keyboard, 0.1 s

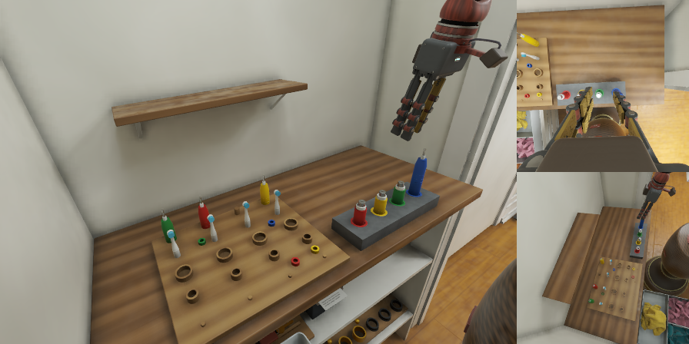R 336 201 553, -10 98 18, 87 0 49, 43. Base. Camera 432, -3 47 88, 100 7 0

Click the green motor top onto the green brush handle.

> a21 f2 s4
